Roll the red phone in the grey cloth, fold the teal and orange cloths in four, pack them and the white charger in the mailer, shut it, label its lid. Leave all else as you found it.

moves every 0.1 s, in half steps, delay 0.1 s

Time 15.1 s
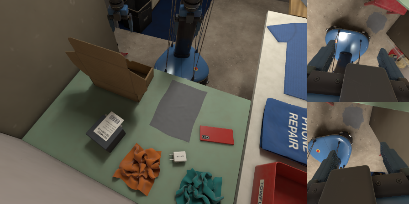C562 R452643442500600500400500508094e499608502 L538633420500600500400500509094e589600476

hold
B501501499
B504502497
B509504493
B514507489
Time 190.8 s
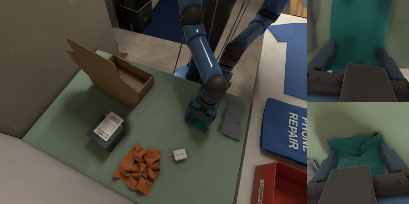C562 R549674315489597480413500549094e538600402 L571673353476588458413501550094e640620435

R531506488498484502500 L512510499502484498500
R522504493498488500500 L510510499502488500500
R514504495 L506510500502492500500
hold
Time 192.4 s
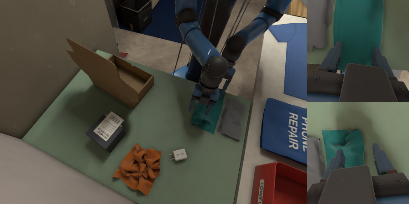C562 R543657324492595470404500527048e531614421 L572665352477581447413508549066e645618437

R437478556494478500500 L500498496486512497500
R438480560492476501500 L502498498486510497500
R436484562492476503500 L502500502486508497500
R436488562492478503500 L500500504486510497500
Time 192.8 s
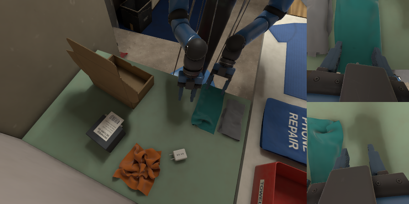C562 R529652337497593463400501509043e525621437 L572665351474576440418516555066e649616439

R449494549494484500500 L500498502488508499500
R464498534496488500500 L502498502492506499500
R483500515 L500500500
R494500504
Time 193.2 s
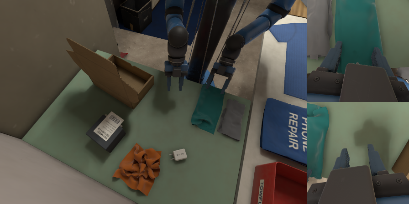C562 R520650346501591459400500498043e523623445 L572665352472572436421521558066e651615440

R500500500
hold
B499500500
B490500500
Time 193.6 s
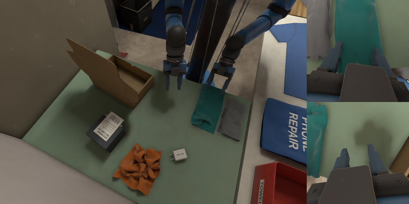C562 R519650347501591460400500498043e523623446 L572665352472572436422521558066e651615440

B476500500
B465500500
B463500500
B472500501
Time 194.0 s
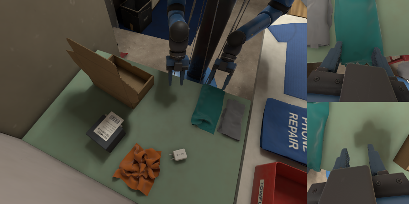C562 R525650358501591460400500498043e528623457 L578665364472572436421521558066e657615451

B488500501
R493508486502500500500
hold
hold
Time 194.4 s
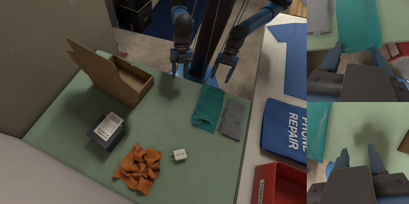C562 R526651360501592460400500498043e530623460 L579665366472572436421521558066e658615454

hold
hold
R505496508
hold
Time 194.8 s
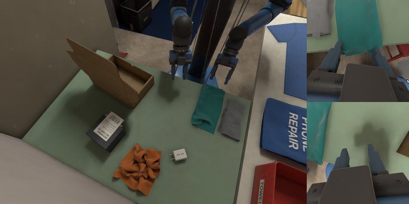C562 R527650362501591459400500498043e530623460 L580665367472571436421522558066e658615454

hold
hold
L502500504494504496500
L507500510486508493500
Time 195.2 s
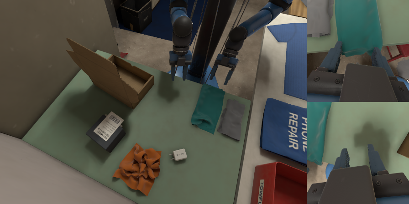C562 R526651360501592460400500498043e530623460 L580665366472571435422523558066e659615454

L509502513479512489500
L509504513475514486500
L507504510475516484500
L505506508475516484500
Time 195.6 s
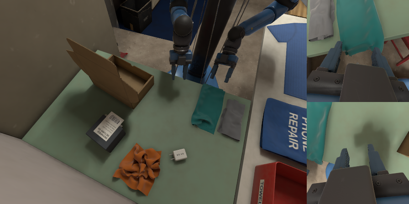C562 R526650361501592460400500498043e530623460 L581666369472562426432541561066e665613452

L505506508473516484500
L505506510473518484500
L505506508473518486500
L504508506473516486500
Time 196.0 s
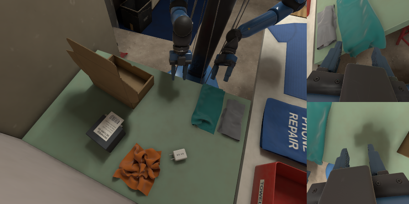C562 R526650361501592460400500498043e530623460 L582667371468549419446561558066e670611447

L502508504473516484500
L502508502473516484500
L502510500473514484500
L500510500473512484500
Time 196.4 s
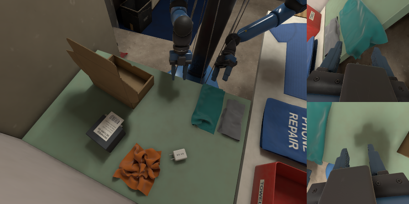C562 R526650361501592460400500498043e530623460 L583669371464538415459576551066e672611445

L500510500473508482500
L502512498473506480500
L502512496471506480500
L500514496471506482500
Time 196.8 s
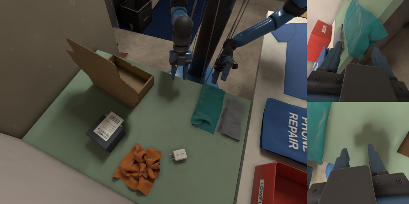C562 R526650361501592460400500498043e530623460 L583672371463522410476592532066e669614440

L500516496473504482500
L500514496473504480500
L500516494471504480500
L499516492473504482500
